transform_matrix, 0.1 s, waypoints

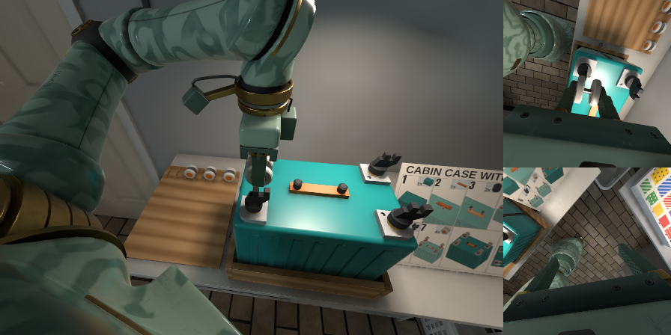R 415 -391 500, 0 0 -100, 0 -100 0, 110. L 342 189 376, 0 1 -100, 85 53 0, 37. Base. Head 38 45. Camera 143 50 625, 56 43 -71, 61 -79 0
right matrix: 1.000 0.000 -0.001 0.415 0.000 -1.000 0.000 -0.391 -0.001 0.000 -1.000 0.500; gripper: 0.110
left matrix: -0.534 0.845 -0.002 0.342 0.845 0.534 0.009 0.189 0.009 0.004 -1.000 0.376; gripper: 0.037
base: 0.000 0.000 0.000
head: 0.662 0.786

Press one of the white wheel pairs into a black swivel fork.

right matrix: 1.000 0.000 0.000 0.415 0.000 -1.000 0.000 -0.391 0.000 0.000 -1.000 0.501
left matrix: -0.541 0.841 -0.002 0.340 0.841 0.541 -0.002 0.179 0.000 -0.003 -1.000 0.373; gripper: 0.027
head: 0.654 0.786
